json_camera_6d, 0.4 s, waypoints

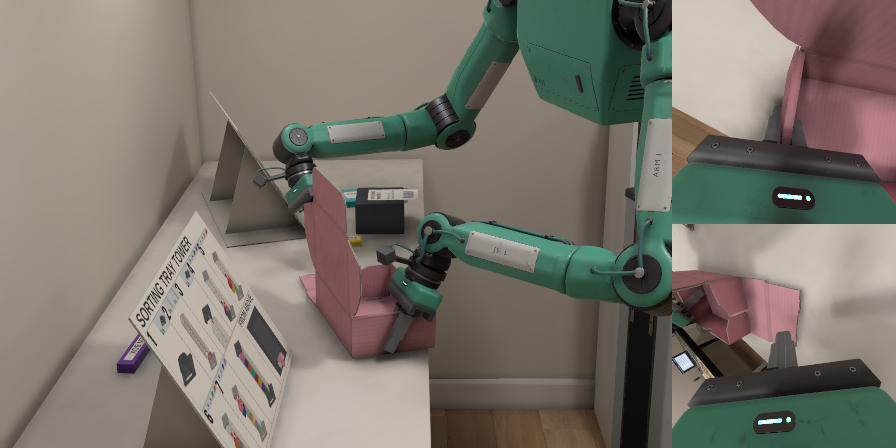R -33 27 2113, 28 93 -23, -40 33 85, 0. L 90 203 1771, -44 88 17, -29 -32 90, 9. Base. Camera 812, -3 -94 -34
{"right": {"position": [-0.033, 0.027, 2.113], "rotation": [-0.873, 0.142, -0.466, -0.401, 0.332, 0.854], "gripper": 0.000}, "left": {"position": [0.090, 0.203, 1.771], "rotation": [-0.851, -0.346, -0.395, -0.290, -0.317, 0.903], "gripper": 0.009}, "base": [0.000, 0.000, 0.000]}

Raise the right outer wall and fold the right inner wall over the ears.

{"right": {"position": [-0.040, 0.044, 2.139], "rotation": [-0.950, 0.146, -0.277, -0.208, 0.369, 0.906], "gripper": 0.000}, "left": {"position": [0.090, 0.205, 1.772], "rotation": [-0.845, -0.357, -0.399, -0.291, -0.318, 0.902], "gripper": 0.000}, "base": [0.000, 0.000, 0.000]}
